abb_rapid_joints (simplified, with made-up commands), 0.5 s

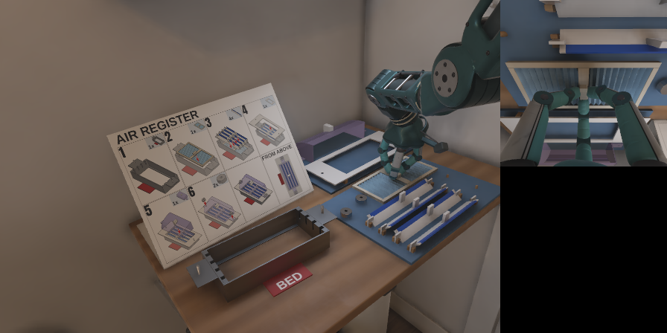R joints 14 24 53 -37 -76 -74, 501 -159 32, 15 3 -99, 31 95 8, 10, tips 0 -14 152, 12 7 152, -11 6 151. Torso joints 841. Base. Camera -96 422 525, 83 -27 -49, -37 -92 -12
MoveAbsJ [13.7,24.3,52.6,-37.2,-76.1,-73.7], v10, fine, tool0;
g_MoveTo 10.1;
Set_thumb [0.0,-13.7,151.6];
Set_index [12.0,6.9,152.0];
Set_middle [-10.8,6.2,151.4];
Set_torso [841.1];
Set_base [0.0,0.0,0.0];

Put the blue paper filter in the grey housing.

MoveAbsJ [13.3,22.9,60.1,-36.1,-82.3,-74.7], v60, fine, tool0;
g_MoveTo 0.0;
Set_thumb [0.0,-3.0,146.6];
Set_index [-2.0,-1.0,143.8];
Set_middle [0.9,-0.5,144.5];
